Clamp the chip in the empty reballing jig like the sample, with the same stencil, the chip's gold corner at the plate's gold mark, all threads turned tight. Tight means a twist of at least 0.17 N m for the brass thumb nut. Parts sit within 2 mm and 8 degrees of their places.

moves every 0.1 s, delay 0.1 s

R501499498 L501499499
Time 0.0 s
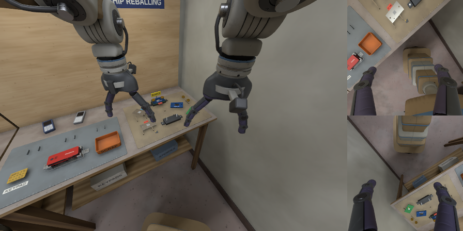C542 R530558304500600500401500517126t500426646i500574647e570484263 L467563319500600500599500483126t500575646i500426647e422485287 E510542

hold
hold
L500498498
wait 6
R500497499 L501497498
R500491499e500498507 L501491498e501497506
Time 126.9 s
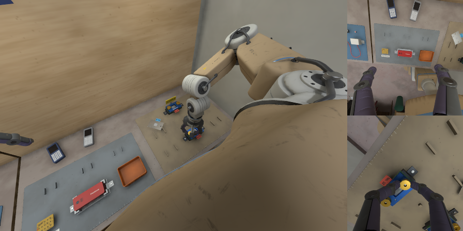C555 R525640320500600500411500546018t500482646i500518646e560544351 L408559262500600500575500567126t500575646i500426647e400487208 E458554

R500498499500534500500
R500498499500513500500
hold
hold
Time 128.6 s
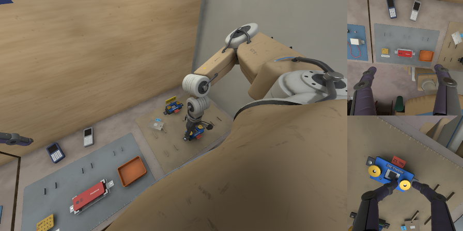C555 R525640320500600499458499409031t500476646i500523646e559543351 L408558261500600500575500567126t500575646i500426647e400487208 E458554

R500498498500440500500e497498500
R500498498500440500500
R500499499500441500500
R500499499500442500500
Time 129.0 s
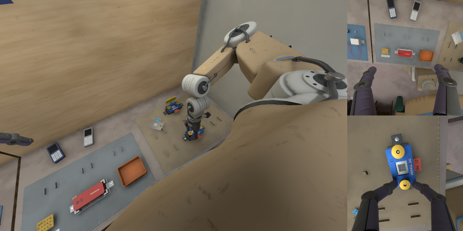C555 R525640320500600500545500411031t500476646i500523646e558543351 L408558261500600500575500567126t500575646i500426647e400487208 E458554

R500499499500441500500e497497501
R500498499500441500500
R500498499500442500500
R500499499500441501500
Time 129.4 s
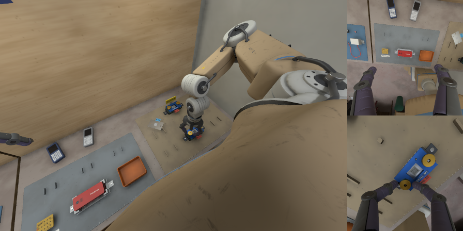C555 R525640320501600500598499479031t500476646i500523646e558542351 L408558261500600500575500567126t500575646i500426647e400487208 E458554

R500499499500440501500e500498500
R501498499500440500500
R500498499500440500500t500505500i500496500
R500499498500441500500
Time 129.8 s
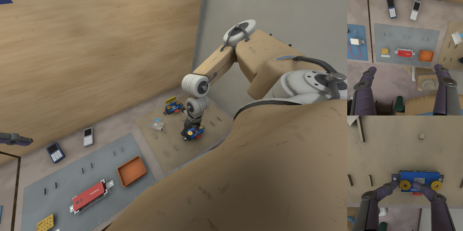C555 R525640320500600500578500563031t500476646i500523646e557542351 L408558261500600500575500567126t500575646i500426647e400487208 E458554

R501499498500441500500t500505500e498497501
R501498499500441501500t500504500i500496500
R500498499500444501500t500501500i500496500
R500499499500466500500t500502499i500499500
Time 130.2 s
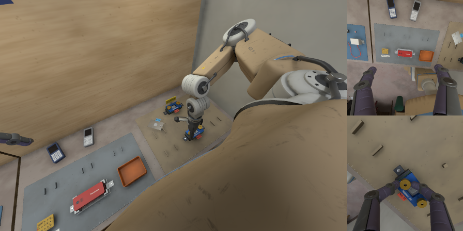C555 R525640320500600500490500599021t500481646i500519646e558542351 L408558261500600500575500567126t500575646i500426647e400487208 E458554

R500499499500492500500t500505498i500495498
R500499499500523500500t500509497i500490496
R500499499500547500500t500509497i500489496e497499499
R500498499500557500500t500509497i500489496
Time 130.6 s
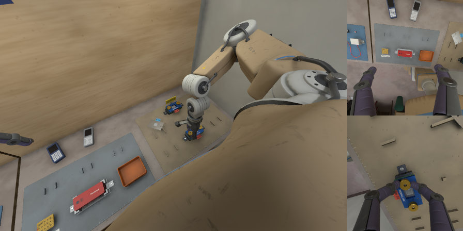C555 R525640320500600500485500599019t500482646i500518646e558542351 L408558261500600500575500567126t500575646i500426647e400487208 E458554

R500498499500559500500
R500499499501559500500
R500498499501559499500
R500498499500559500500e498498500
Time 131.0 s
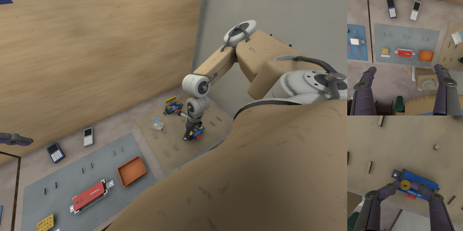C555 R525640320500600500566500575018t500483646i500518646e558542351 L408558261500600500575500567126t500575646i500426647e400487208 E458554

R500499499500560500500
R501498499500560500500
R501498499500559500500
R500499499500558500500e499499500
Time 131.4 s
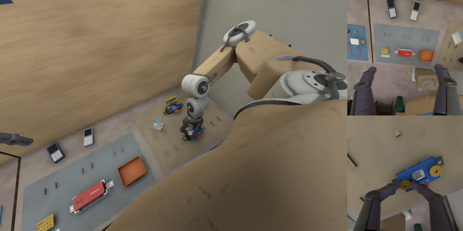C555 R525640320500600500599500484018t500483646i500518646e559543351 L408558261500600500575500567126t500575646i500426647e400487208 E458554

R500498498500558500500
R500498498500560500500
R500499498500560499500
R500498498500560499500
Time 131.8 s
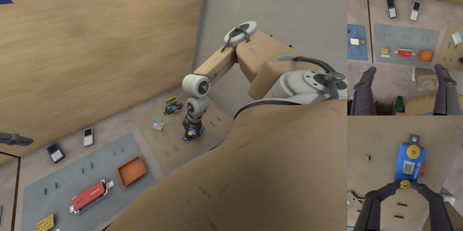C555 R525640320500600500560500420018t500483646i500518646e559543351 L408558261500600500575500567126t500575646i500426647e400487208 E458554

R500498498500559500500e498499499
R500498498500559500500
R500498498500559500500
R500498498500559500500
